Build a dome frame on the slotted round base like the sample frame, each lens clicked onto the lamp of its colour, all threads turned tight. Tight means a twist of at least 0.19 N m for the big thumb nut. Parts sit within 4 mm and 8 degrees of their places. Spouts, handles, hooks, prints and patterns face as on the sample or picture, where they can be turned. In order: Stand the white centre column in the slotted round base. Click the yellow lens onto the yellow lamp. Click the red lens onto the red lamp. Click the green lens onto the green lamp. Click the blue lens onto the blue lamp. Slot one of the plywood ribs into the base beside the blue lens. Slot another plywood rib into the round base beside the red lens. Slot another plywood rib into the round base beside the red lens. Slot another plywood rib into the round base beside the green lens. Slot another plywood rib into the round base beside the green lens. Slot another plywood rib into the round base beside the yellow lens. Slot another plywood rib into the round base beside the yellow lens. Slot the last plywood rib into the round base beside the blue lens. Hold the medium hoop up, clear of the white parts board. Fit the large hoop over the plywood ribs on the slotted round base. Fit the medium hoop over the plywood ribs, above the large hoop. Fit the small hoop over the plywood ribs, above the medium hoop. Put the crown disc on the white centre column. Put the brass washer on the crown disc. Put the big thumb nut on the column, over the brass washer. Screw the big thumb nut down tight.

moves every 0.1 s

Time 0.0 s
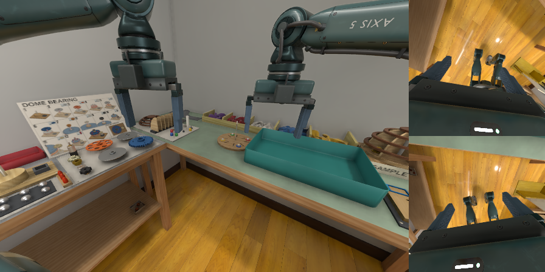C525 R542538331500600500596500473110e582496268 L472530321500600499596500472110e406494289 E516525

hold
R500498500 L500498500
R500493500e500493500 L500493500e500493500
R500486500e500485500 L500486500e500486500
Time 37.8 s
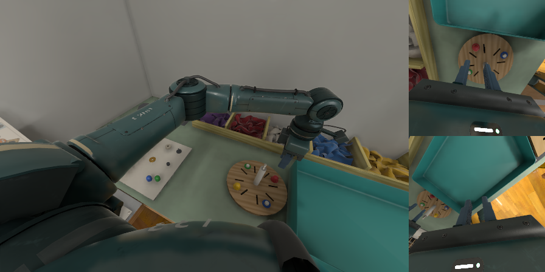C543 R616560264500600500555500417024e626521191 L565594317500600499445500416032e490541325 E526543

L471475500
L458486501e461491518
L450497501500500500505e451495519
L447505501
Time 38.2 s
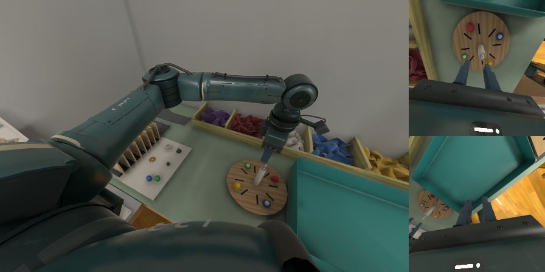C543 R616560264500600500555500417024e626521191 L547589317501600500445500416036e475536332 E526543

L445512501
L441517501
L438520501
L437521501
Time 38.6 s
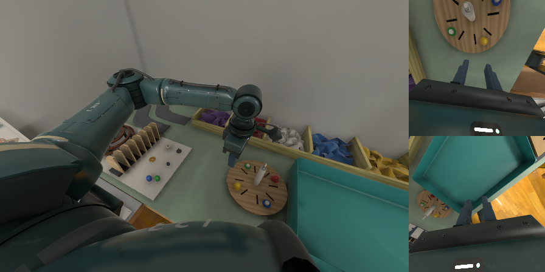C543 R616560264500600500555500417024e626521191 L521596318501600500445500416037e451540337 E526543

L437521500e435506494
L437520500
L436520501
L436520501
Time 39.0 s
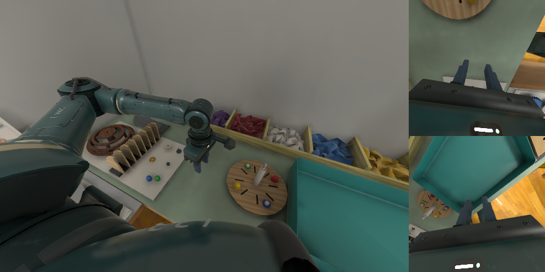C543 R616560264500600500555500417024e626521191 L494604319501600499445500416037e423543332 E526543

L437520501
L437519501
L438519500
L440518500
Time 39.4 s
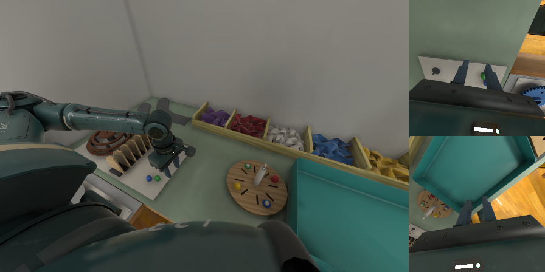C543 R616560264500600500555500417024e626521191 L468612319501600499445500416037e396545314 E526543

L448515501
L461511501
L477507500500500501500
L491503500
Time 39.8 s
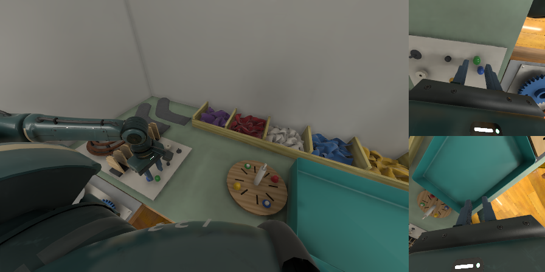C543 R616560264500600500555500417024e626521191 L454617319501600499445499416037e384542299 E526543

hold
hold
hold
L500507500
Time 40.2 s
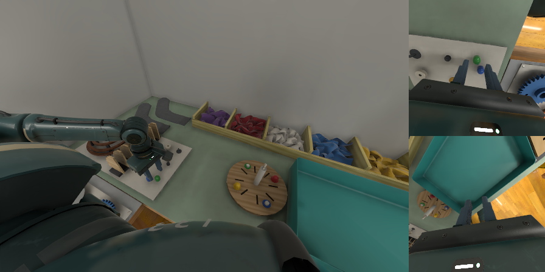C543 R616560264500600500555500417024e626521191 L454617320500600499445499416037e384542299 E526543

L500513501
L500517501
L500517500
L500513500
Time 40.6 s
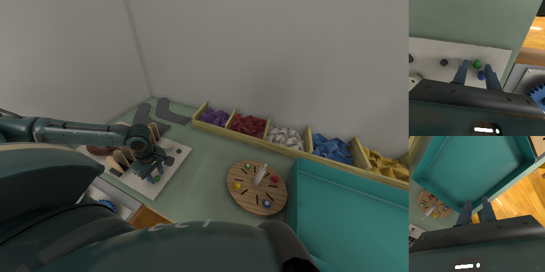C543 R616560264500600500555500417024e626521191 L454624319500600499445499416037e385543301 E526543

L500508500
hold
hold
hold
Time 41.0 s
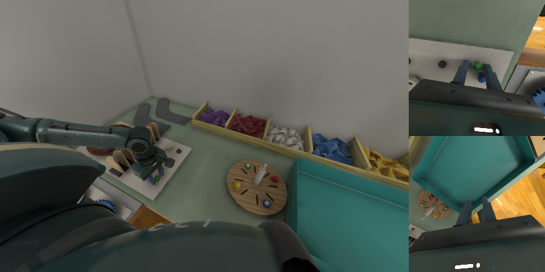C543 R616560264500600500555500417024e626521191 L454625320500600499445499416037e385544301 E526543

L500500500500500500463
hold
hold
hold
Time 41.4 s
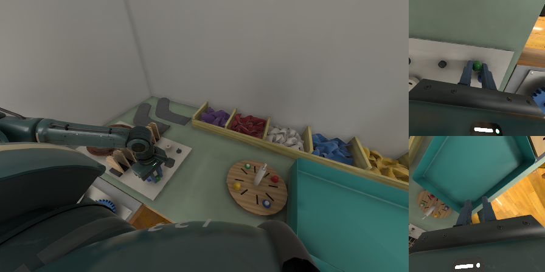C543 R616560264500600500555500417024e626521191 L454625320500600499445499416020e385544301 E526543

hold
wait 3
L500491500
L501481500
L506472500
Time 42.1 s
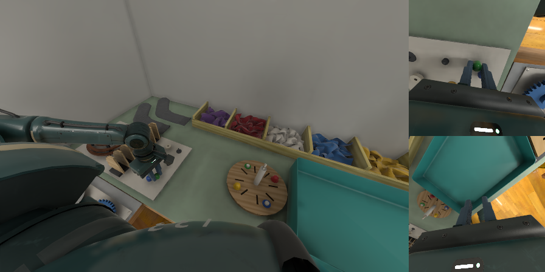C543 R616560264500600500555500417024e626521191 L454620320500600499445499416020e384543300 E526543

L513468501
L525475504
L538487506e528502538
L553495508
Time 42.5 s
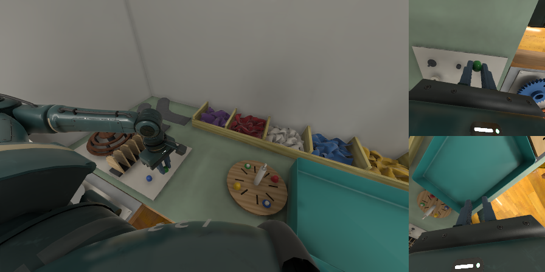C543 R616560264500600500555500417024e626521191 L467611321500600499445499416020e391543309 E526543

L563497510
L567499510
L568499510
L568500510
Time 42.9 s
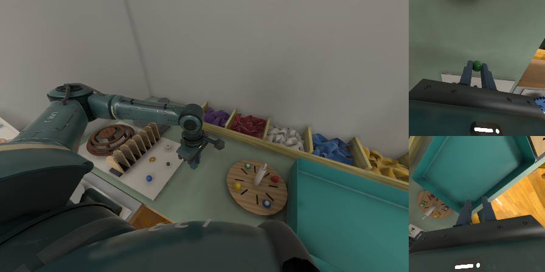C543 R616560264500600500555500417024e626521191 L495610325499600499445499416020e417546329 E526543

L568500510
L568499510e566501516
L568499510e567501509
L567499510e564501503
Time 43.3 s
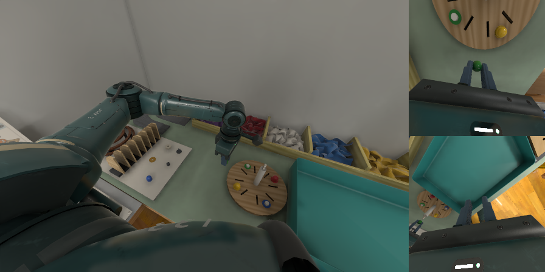C543 R616561264500600500555500417024e626522191 L524611329499600499445498416020e446548336 E526543

L563501510e560503497
L552506509e550504494
L539513507
L524520505
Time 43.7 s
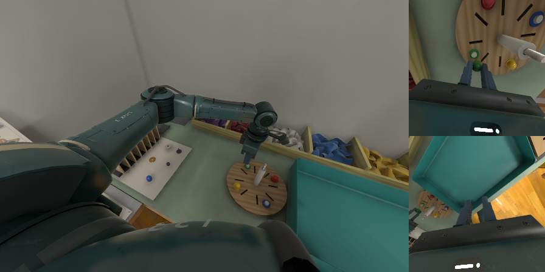C543 R616560264500600500555500417024e626521191 L545614332499600499445499416020e468550334 E526543

L512522503
L504515502
L500506501
hold
hold
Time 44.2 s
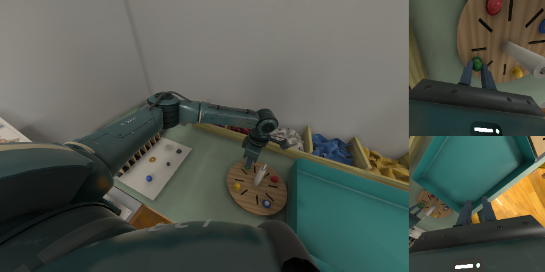C543 R616560264500600500555500417024e626521191 L547619332500600499445499416020e472553332 E526543

L499502501
L499504501
L499505500
L500506500
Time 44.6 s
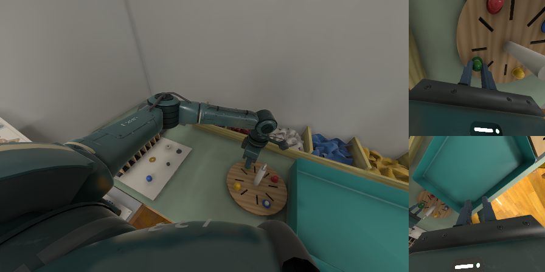C543 R616560264500600500555500417024e626521191 L546621332500600499445500416020e472554332 E526543

L500507500
L500507500
L500507500
L500506500
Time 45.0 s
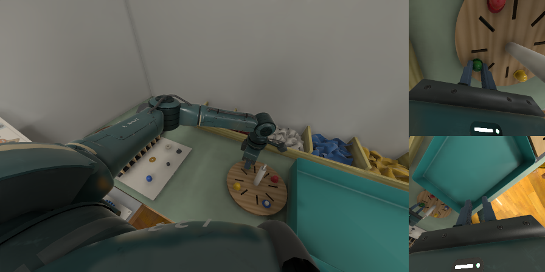C543 R616560264500600500555500417024e626521191 L546623333500600499445500416020e472555332 E526543

L500507500
L500508500
L500509500
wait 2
L500506500
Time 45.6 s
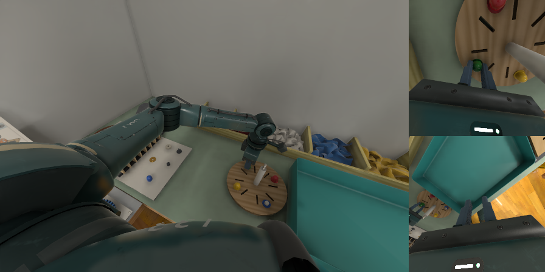C543 R616560264500600500555500417024e626521191 L547623333500600500445500416020e472555332 E526543

L500502500
L500500500
L500499500
hold
hold
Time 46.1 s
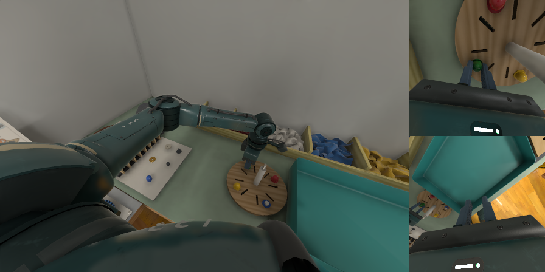C543 R616560264500600500555500417024e626521191 L546623332500600499445499416020e472555332 E526543

L500499500500500500511
hold
hold
hold
L500495500
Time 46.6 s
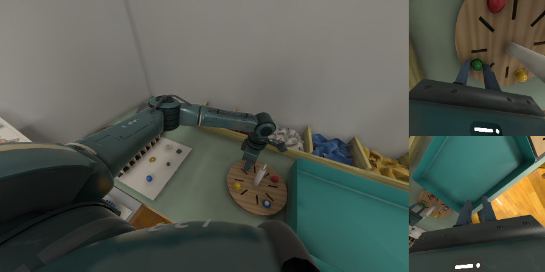C543 R616560264500600500555500417024e626521191 L546623332500600499445499416031e472555332 E526543

L500486500
L497477500
L491470499e490481506
L482472498
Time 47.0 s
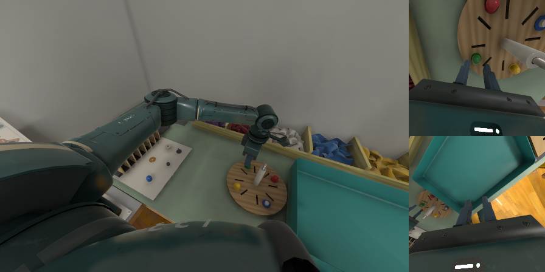C543 R616560264500600500555500417024e626521191 L545614332500600500445500416031e470550333 E526543

L470482496
L457493494
L445502492
L437506491500500500505
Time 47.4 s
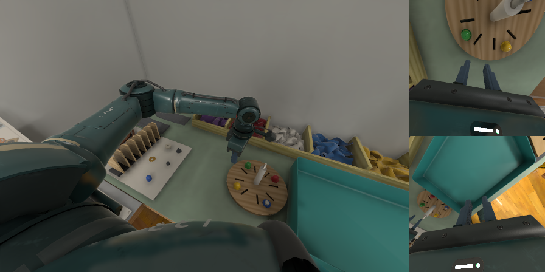C543 R616560264500600500555500417024e626521191 L527609330500600500445500416031e452547336 E526543

L434507491
L434507491e434498488
L434507491e436497482
L433507490e436497475
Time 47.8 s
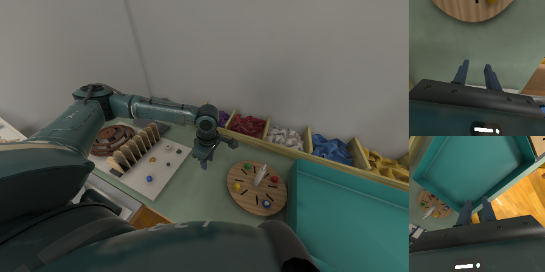C543 R616561264500600500555500417024e626521191 L499612327501600500445500416036e424548332 E526543

L433507491e436497468
L434506491e439493461
L434507491
L435506491
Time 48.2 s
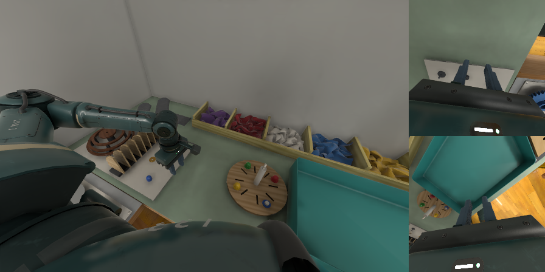C543 R616560264500600500555500417024e626521191 L471615323501600500445500416036e397545315 E526543

L436506491
L445505492
L459503494
L476502497499500501500
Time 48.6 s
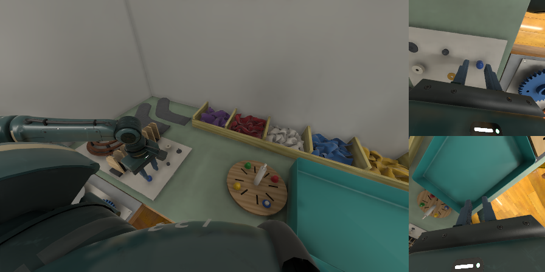C543 R616560264500600500555500417024e626521191 L448617320501600500445500416036e380541293 E526543

L490501499
hold
hold
L500500500
L500504500
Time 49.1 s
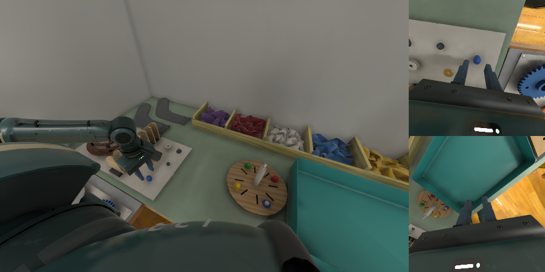C543 R616560264500600500555500417024e626521191 L445617320501600499445499416036e379540291 E526543

L500510500
L500515500
L500517500
L500515500
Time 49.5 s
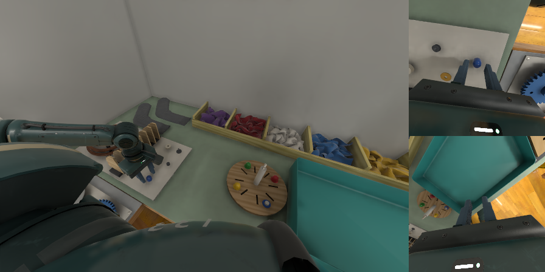C543 R616560264500600500555500417024e626521191 L445622320500600499445499416036e380541293 E526543

L500510500
L500505500
L500502500
hold
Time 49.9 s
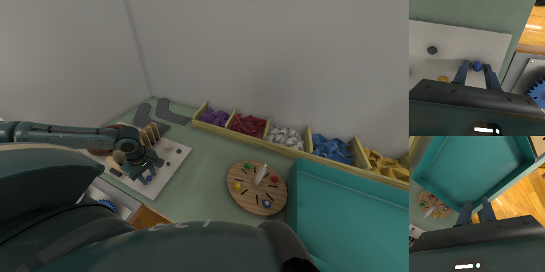C543 R616560264500600500555500417024e626521191 L445625320500600499445499416036e381541294 E526543

hold
L500500500500500500464
hold
hold
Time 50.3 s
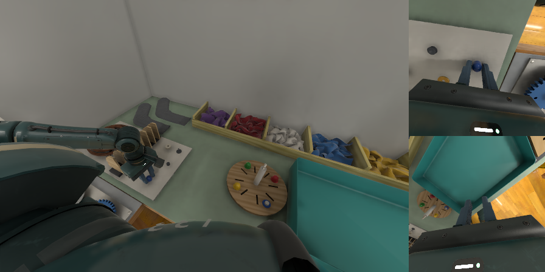C543 R616560264500600500555500417024e626521191 L445625320500600499445499416021e381541294 E526543

hold
hold
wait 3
L500491500
L502482499
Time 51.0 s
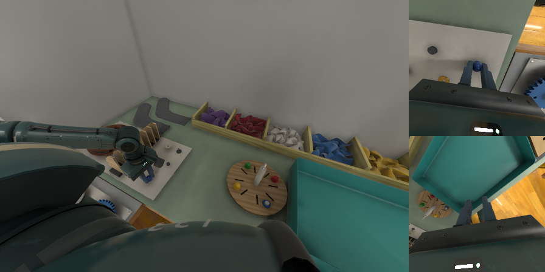C543 R616560264500600500555500417024e626521191 L445624320500600499445499416020e380541293 E526543

L510476497
L521476495
L536483493
L549492490
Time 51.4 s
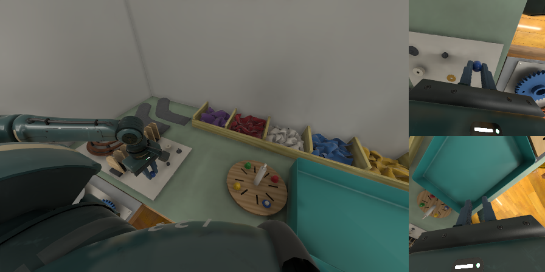C543 R616560264500600500555500417024e626521191 L454615318500600499445499416020e383542299 E526543

L559496487e544510558
L564497486
L565497486
L566498485500499499500
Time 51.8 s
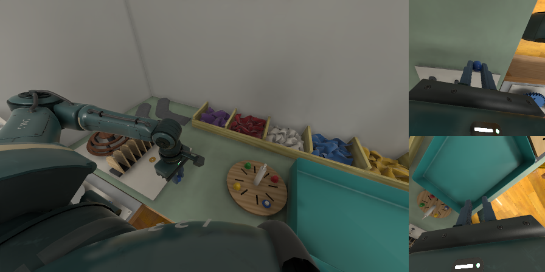C543 R616560264500600500555500417024e626521191 L480613312499600499445499416020e406547323 E526543

L566497485
L566497485500500499500e575506528
L566497485
L566496485
